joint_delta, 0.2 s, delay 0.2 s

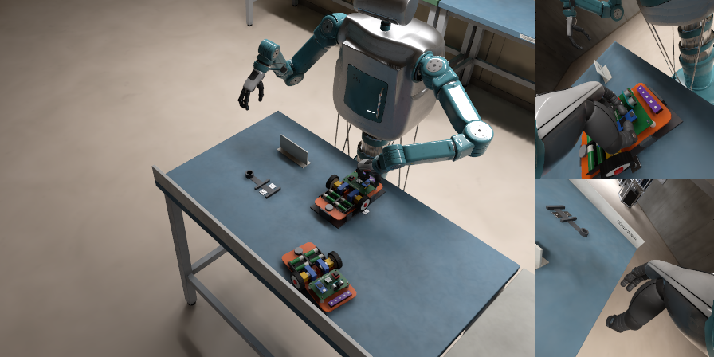R joints 22 28 6 130 30 -107 14, 446 -319 127, 0 0 -100, 100 0 0, 62, tips 15 8 124, 24 85 125, 6 86 125. L joints 67 65 -69 103 106 -69 -60, 421 271 71, -3 6 -100, -1 100 6, 7, tips 18 -31 106, 19 -62 108, 6 -45 63. Torso joints 313. Base. Camera 1589 1023 1389, -49 -53 -69, -74 68 0

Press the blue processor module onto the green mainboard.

Rt500500500i500500500m500500500 L487506503499506516476493t500493496i501508496m500500500
